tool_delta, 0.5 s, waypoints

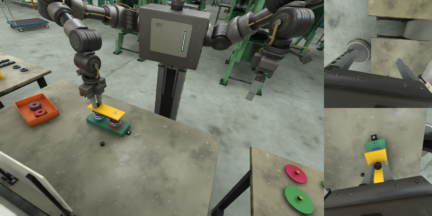R -259 491 567, 0 100 0, 39 0 92, 22. L 348 274 459, 0 100 0, -54 0 -84, 110. Base. Camera 612, 6 65 76, 100 -10 0

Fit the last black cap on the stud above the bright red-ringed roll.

R500501489500500500513 L500499500 B500500500
